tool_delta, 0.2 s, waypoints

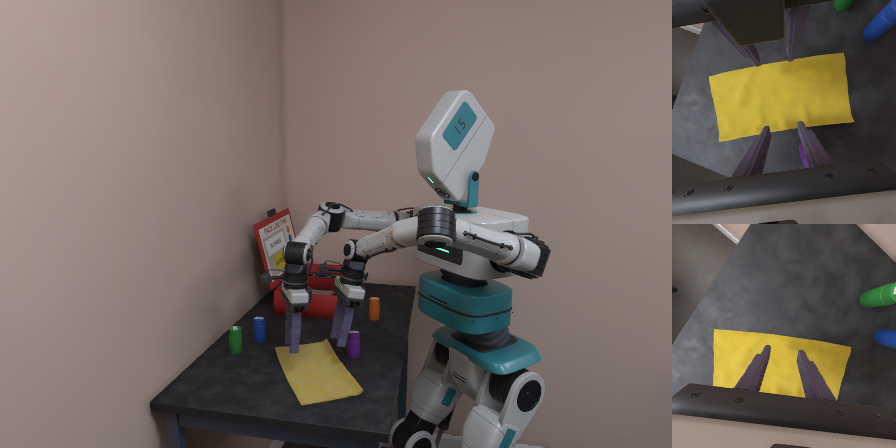R -120 583 1263, -6 100 -3, -30 1 95, 49. L 9 583 1303, -20 98 -6, -30 0 95, 50. Base. Camera 669, 0 19 98, 100 0 0

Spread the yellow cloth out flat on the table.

R500500504500500501500 L499501504499500500500 B500500500
